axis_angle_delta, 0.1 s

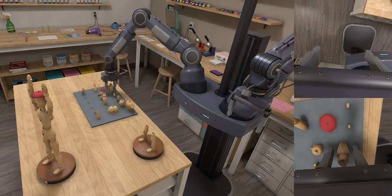R 373 -567 42, 0 0 -100, -99 11 0, 45. L 240 254 266, 0 0 -100, 0 -100 0, 110. Base. Camera 923 499 707, -54 -66 -52, -80 60 7

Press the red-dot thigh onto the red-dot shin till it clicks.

right position: 0.0 0.0 0.0; gripper: 0.5
left position: 0.0 0.0 0.0; rotation: -0.56 -0.83 -0.05 0.1
base: 0.0 0.0 0.0
